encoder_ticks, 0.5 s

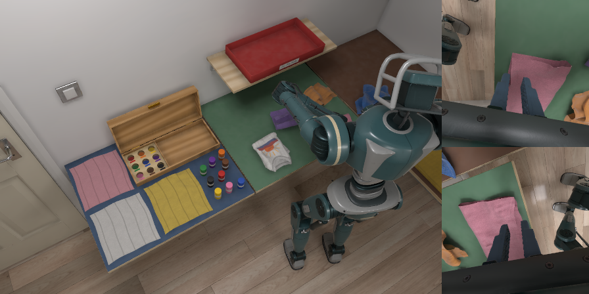R joints 49 56 -86 120 51 -65 -37, 351 -181 81, 14 16 -98, -95 -26 -18, 20. L joints 79 14 -124 117 49 -67 43, 296 28 76, 19 -3 -98, 95 25 18, 20. Torso joints 464. Base. Camera -598 734 1570, 53 -10 -84, -17 -99 2
2610,2682,1072,3410,2624,1310,1625,20,2946,2202,636,3382,2608,1283,2537,20,464,0,0,2048

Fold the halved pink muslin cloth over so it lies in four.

2607,2684,1083,3419,2637,1299,1663,46,2967,2221,638,3370,2640,1326,2463,46,464,0,0,2048
